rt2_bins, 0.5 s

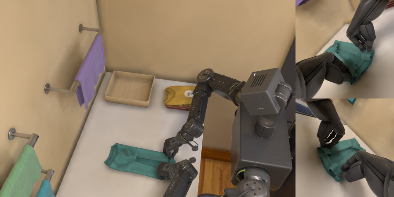R 369 -87 825, 0 9 -100, 95 31 3, 1, tips 13 31 105, 18 44 106, 1 44 106, -11 38 102, -23 40 91. L 377 8 825, 1 -9 -100, -93 37 -4, 0, tips 14 -31 104, 18 -43 106, 7 -43 105, -11 -38 102, -23 -40 92. Base. Camera 322 707 2121, 13 -65 -75, -98 -19 0

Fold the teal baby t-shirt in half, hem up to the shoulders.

0 116 129 128 128 128 128 255 128 128 128 128 128 128 128 128 128 128 128 128 128 128 128 117 128 128 128 128 128 255 128 128 128 128 128 128 128 128 128 128 128 128 128 128 128 128 128 128
